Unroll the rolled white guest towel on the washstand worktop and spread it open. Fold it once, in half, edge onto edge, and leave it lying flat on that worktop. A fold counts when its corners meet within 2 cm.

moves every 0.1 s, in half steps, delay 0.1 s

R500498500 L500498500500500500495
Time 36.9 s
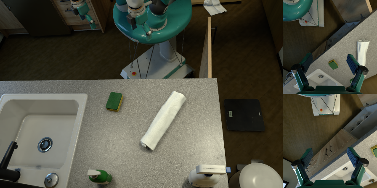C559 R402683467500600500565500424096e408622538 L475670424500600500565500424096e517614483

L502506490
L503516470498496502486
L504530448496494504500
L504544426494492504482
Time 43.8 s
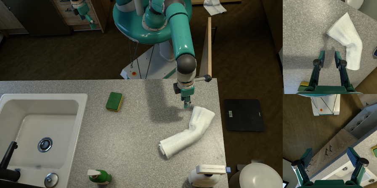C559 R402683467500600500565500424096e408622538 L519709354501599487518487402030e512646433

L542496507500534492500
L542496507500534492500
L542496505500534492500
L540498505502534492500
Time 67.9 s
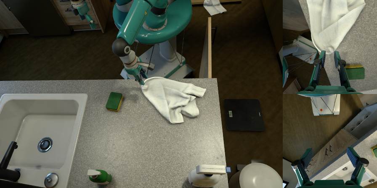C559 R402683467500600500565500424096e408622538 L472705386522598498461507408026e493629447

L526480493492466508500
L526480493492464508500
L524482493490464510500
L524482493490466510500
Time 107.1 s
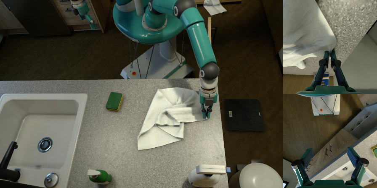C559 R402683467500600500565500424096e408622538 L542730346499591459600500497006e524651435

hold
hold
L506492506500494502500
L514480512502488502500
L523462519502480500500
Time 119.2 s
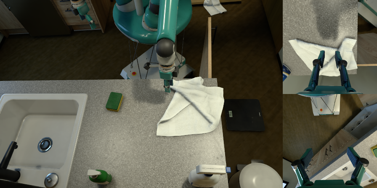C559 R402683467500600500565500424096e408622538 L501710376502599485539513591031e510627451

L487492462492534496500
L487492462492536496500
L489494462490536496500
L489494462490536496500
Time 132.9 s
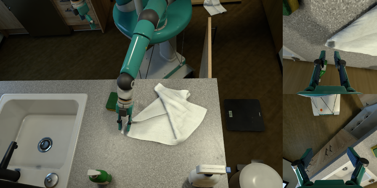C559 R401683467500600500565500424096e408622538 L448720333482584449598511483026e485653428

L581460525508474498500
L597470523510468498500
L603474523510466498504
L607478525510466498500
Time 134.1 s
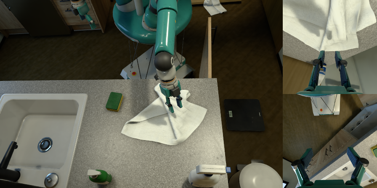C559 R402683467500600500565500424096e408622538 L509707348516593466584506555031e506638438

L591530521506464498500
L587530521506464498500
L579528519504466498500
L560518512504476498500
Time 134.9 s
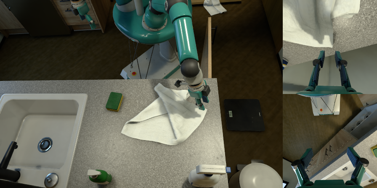C559 R402683467500600500565500424096e408622538 L539718355528594481554501584031e515645435

hold
L500498500500500500500
hold
L500504500
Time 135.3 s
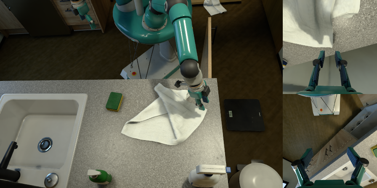C559 R402683467500600500565500424096e408622538 L539718355529594482554500584031e515645435

L500514500
L502526498
L502532498
L502534498
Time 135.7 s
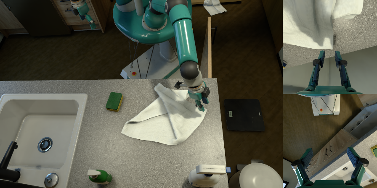C559 R402683467500600500565500424096e408622538 L539721354529594482554500584031e515647434

L502532498
L502526498
L500516498
L500508500
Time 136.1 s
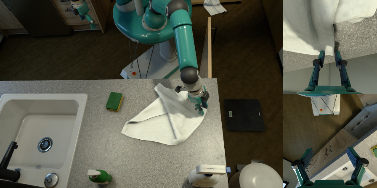C559 R402683467500600500565500424096e408622538 L539729354529594482554500584031e515650432

hold
hold
L500500500500500500490
hold
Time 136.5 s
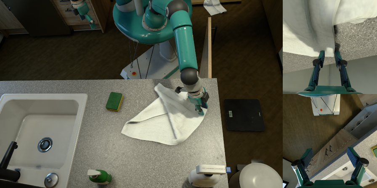C559 R402683467500600500565500424096e408622538 L539730354529594481554500584031e515650432

hold
L500500502
hold
hold
hold
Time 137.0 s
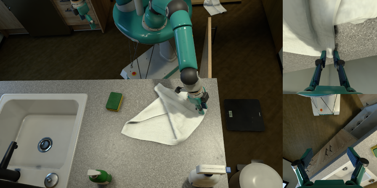C559 R402683467500600500565500424096e408622538 L539730354529594481554501584022e515650432

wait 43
L500500502502500500490
hold
hold
L500502502
L500502502500500500497
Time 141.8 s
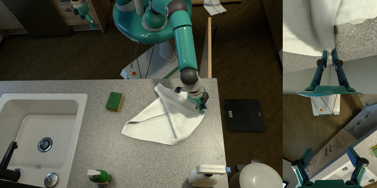C559 R402683467500600500565500424096e408622538 L539730354529594481554500584012e515650432

hold
hold
L500500500500500500495
L500500502
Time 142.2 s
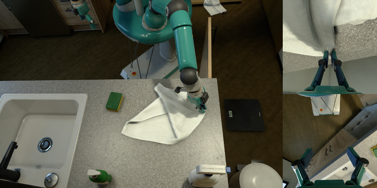C559 R402683467500600500565500424096e408622538 L539730354529594481554500584008e515650432

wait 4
L500500502
hold
L498500502
hold
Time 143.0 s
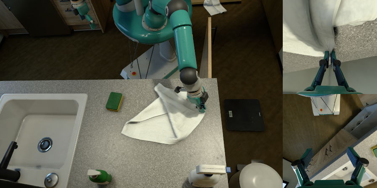C559 R402683467500600500565500424096e408622538 L538730354529594481554501584004e515649432

hold
hold
hold
L506488496498504498500
L510474490496510496500
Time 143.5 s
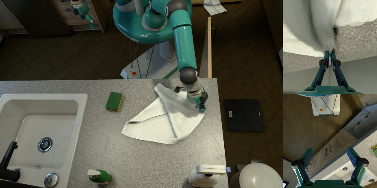C559 R402683467500600500565500424096e408622538 L538730354529594481554501584004e515649432

L519454485490518494500
L527440479486524492500
L529440473484528489500
L529450467484530487500
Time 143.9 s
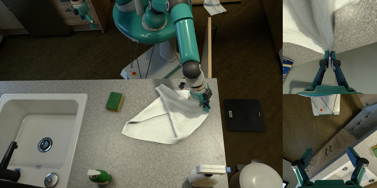C559 R402683467500600500565500424096e408622538 L543720350530590469566503575004e516645435

L529468465484530485500
L529482461484528485500
L529488459484530485500
L529492459484530487500
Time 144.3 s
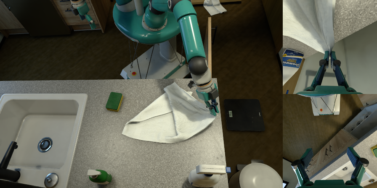C559 R402683467500600500565500424096e408622538 L549714342531583453581503558004e519644437

L529500459486530488500
L529508461486528488500
L529524461488528488500
L531538461492528488500
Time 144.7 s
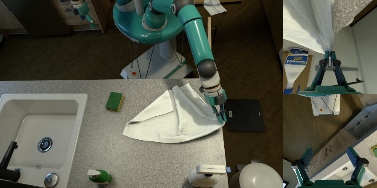C559 R402683467500600500565500424096e408622538 L555715333526575439592500539004e522648435

L529546463494528490500
L525546467494526490500
L519534477494520492500
L513522484496512494500
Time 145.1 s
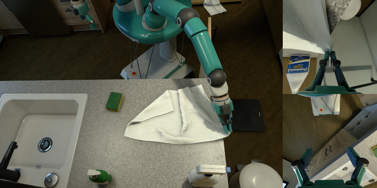C559 R402683467500600500565500424096e408622538 L561726325519570431598494520004e527661430

L506508492498506496500
hold
L500498502500502500500
L500498502
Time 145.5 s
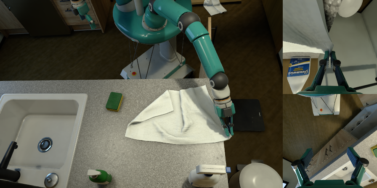C559 R402683467500600500565500424096e408622538 L562728323517569430598492516004e528666429

hold
L500496500502500500510
L500496500502500500505
L500496500500500500513
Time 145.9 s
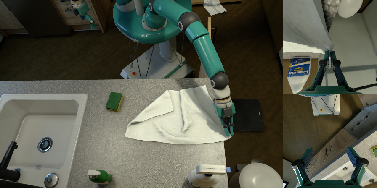C559 R402683467500600500565500424096e408622538 L562727324517569430598492516007e529666429

hold
L500494500500500500518
hold
L500492502
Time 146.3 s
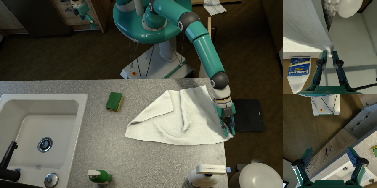C559 R402683467500600500565500424096e408622538 L562727323517569430598492516023e528666429

L500482506
L498468510
L491448520
L483436529504500502500
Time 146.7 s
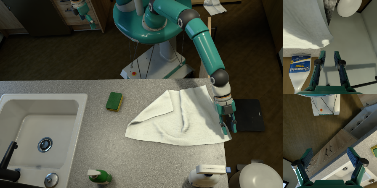C559 R402683467500600500565500424096e408622538 L562722325517569430598492516027e528663430

L467440535510500504500
L447458540518502507503
L431476544524502509500
L418484545526502511505
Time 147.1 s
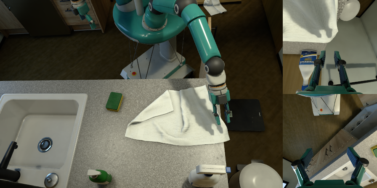C559 R402683467500600500565500424096e408622538 L552711333514576436599494515028e525649436

L414490547526502511500
L415494545528502511500
L413504541528500509500
L411512537526500507500
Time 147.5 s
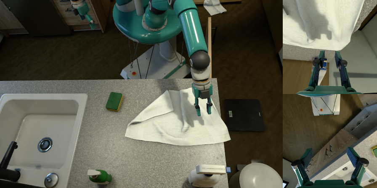C559 R402683467500600500565500424096e408622538 L534710343507588452599499513032e519641439

L411518535524500505500
L413522533524500505500
L417524531524500505500
L423520528520500503500
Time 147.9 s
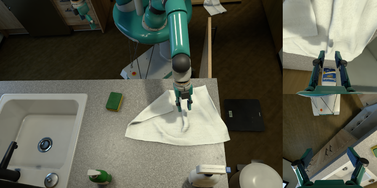C559 R402683467500600500565500424096e408622538 L514714351504595469599500513032e512640438

L441514520516502503500
L462508515512502502500
L484502507
hold
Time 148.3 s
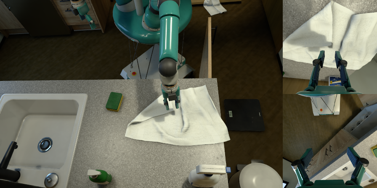C559 R402683467500600500565500424096e408622538 L503717355503598479599500513032e507641436

hold
hold
L500506502
L500514506
L500524510
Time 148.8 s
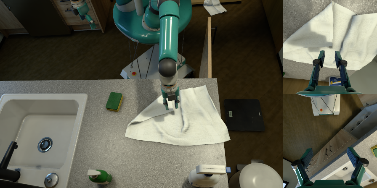C559 R402683467500600500565500424096e408622538 L503718355503598479599500513032e507641436

L498530512
L498534514
L498532512
L498524510
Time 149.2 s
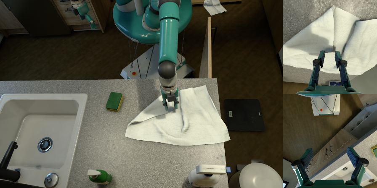C559 R402683467500600500565500424096e408622538 L502725357503598479599500513032e507641436

L500518508
hold
hold
L500500502500500500490
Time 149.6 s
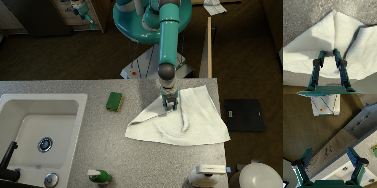C559 R402683467500600500565500424096e408622538 L502729358503598479599500513032e508642436

L500500502500500500490
L500500502500500500490
L502500500500500500490
L502500500500500500490
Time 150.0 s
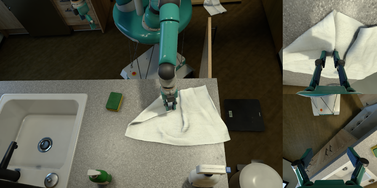C559 R402683467500600500565500424096e408622538 L502729359502598479599500513022e508642436

L502500500502500500491
L502500500500500500494
hold
L502498502
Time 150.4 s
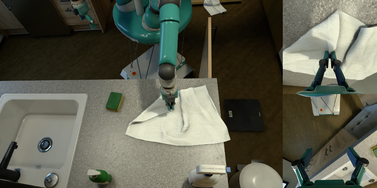C559 R402683467500600500565500424096e408622538 L502729359502598479599501513005e508642436

hold
hold
hold
hold
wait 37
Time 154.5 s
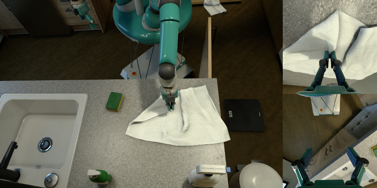C559 R402683467500600500565500424096e408622538 L502729359502598479599501513005e508642436

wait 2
L498490504502506498500
L496480506504512498500
L492466512504520498500
L487452516504528498500
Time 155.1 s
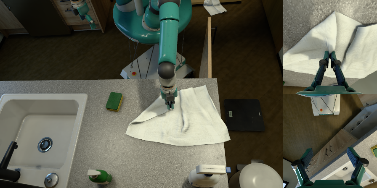C559 R402683467500600500565500424096e408622538 L501727360502598481600499507005e508641436

L485444520506532498500
L483446521508534498500
L479454523508536498500
L473462527506536498500
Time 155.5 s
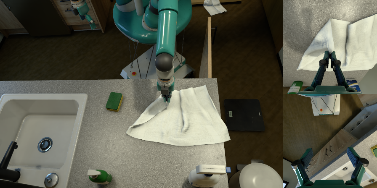C559 R402683467500600500565500424096e408622538 L498716364499599485598498482005e507636440

L469470533506536498500
L467474535506536498500
L467478535506534498500
L467480535506534500500
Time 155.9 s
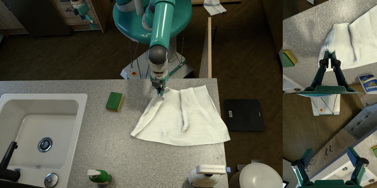C559 R402683467500600500565500424096e408622538 L491710371497599490589498455005e506632444

L465484535506536500500
L465490533504536500500
L465504535504536500500
L463514535504536502500
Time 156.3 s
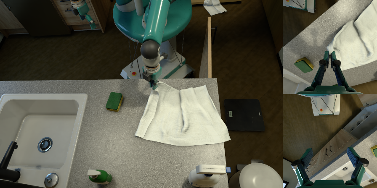C559 R402683467500600500565500424096e408622538 L483707378495600494574500433005e504629448

L461520533502534504500
L461522533500534504500
L463522535500536504500
L463524535502536504500
